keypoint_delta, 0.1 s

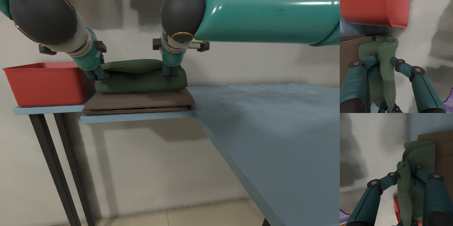R -6 35 498, -11 34 93, 3 94 -34, 4, tips 0 6 142, 12 26 145, -12 27 145. L -194 39 467, -12 32 94, -4 -95 32, 3, tips 0 -7 142, 12 -27 146, -12 -27 146. Base. Head -8 23. Camera 944, 0 39 92, 100 0 0

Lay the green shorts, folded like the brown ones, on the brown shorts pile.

R501503497500506497500498500t500519486i500481494m500481495 L500503496501506498501497501t500481486i500519494m500520494 B500500500
